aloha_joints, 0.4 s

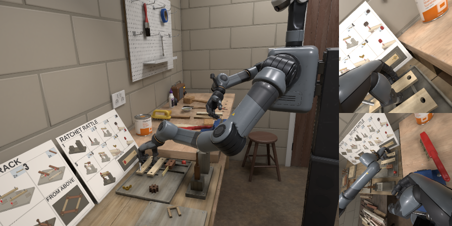R joints 47 65 -63 116 -70 46 -114, 367 31 210, -60 74 -29, 64 23 -73, 23, tips 17 27 123, 25 67 125, 6 67 124, -14 67 121. L joints 19 45 -41 89 12 -51 60, 627 290 -11, 7 1 -100, -98 -19 -7, 30, tips 17 -23 124, 25 -69 125, 6 -69 125, -13 -40 67. Torso joints 767. Base. Camera -35 1103 538, 52 -81 -28, -85 -53 -5
[0.336, 0.784, -0.712, 1.554, 0.209, -0.889, 1.049, 0.31, 0.017, -0.023, 0.124, 0.025, -0.069, 0.125, 0.006, -0.069, 0.125, -0.013, -0.040, 0.067, 0.820, 1.143, -1.108, 2.018, -1.219, 0.805, -1.986, 0.24, 0.017, 0.027, 0.123, 0.025, 0.067, 0.125, 0.006, 0.067, 0.124, -0.014, 0.067, 0.121, 0.767, 0.000, 0.000, 0.000]

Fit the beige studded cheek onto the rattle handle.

[0.336, 0.784, -0.712, 1.555, 0.209, -0.889, 1.049, 0.11, 0.021, -0.056, 0.112, 0.024, -0.053, 0.120, 0.006, -0.054, 0.119, -0.013, -0.040, 0.064, 0.820, 1.143, -1.108, 2.018, -1.219, 0.805, -1.986, 0.25, 0.017, 0.028, 0.123, 0.025, 0.067, 0.125, 0.006, 0.067, 0.124, -0.015, 0.068, 0.121, 0.767, 0.000, 0.000, 0.000]
